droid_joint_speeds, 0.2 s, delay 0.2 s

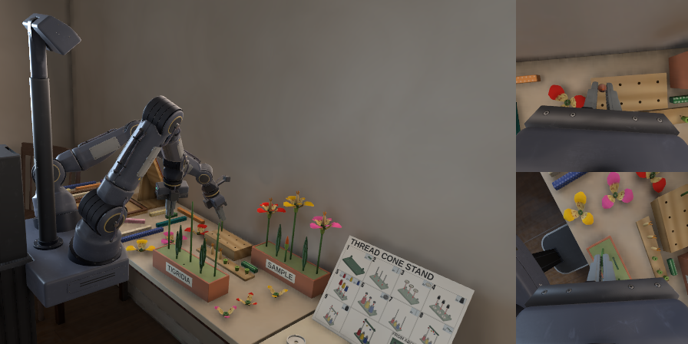R joints -7 25 15 118 -25 38 -30, 390 -68 222, 8 22 -97, 94 -34 0, 4. L joints -20 73 -3 57 -34 36 30, 690 -19 113, 42 -8 -91, -18 -98 0, 14. Torso joints 576. Base. Camera -552 -1445 925, 68 67 -30, 72 -69 8

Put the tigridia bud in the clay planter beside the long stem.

[0.00, 0.00, 0.00, 0.00, 0.00, 0.00, 0.00, 0.85, 0.00, 0.00, 0.00, 0.00, 0.00, 0.00, 0.00, 0.91, 0.000, 0.000, 0.000, 0.00]
